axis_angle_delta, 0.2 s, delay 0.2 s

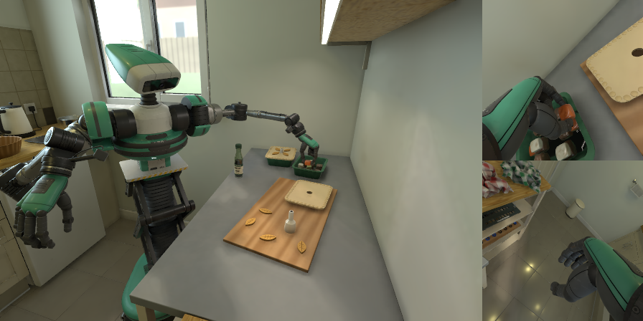R 520 -349 177, 0 -1 -100, 78 -63 0, 40, tips 15 19 124, 21 74 125, 4 74 126, -12 75 122, -27 77 109. L 375 652 96, 0 0 -100, -88 -48 0, 14, tips 15 -26 124, 15 -64 125, 7 -44 65, -10 -41 57, -22 -42 52. Base. Camera 1139 -245 540, -78 51 -36, 55 84 0

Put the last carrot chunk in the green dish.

right position: 0.0 0.0 0.0; gripper: 4.0; thumb: 0.0 -0.1 0.0; index: 0.0 0.0 0.1; middle: 0.0 0.0 0.0; ring: 0.0 0.0 0.0; little: 0.0 0.0 0.0
left position: -1.3 1.7 -1.4; rotation: 0.00 0.00 1.00 2.0; gripper: 0.0; thumb: 0.1 -0.8 -0.2; index: 0.1 0.7 -0.2; middle: 0.0 0.0 0.0; ring: 0.0 0.0 0.0; little: 0.0 0.0 0.0
base: 0.0 0.0 0.0
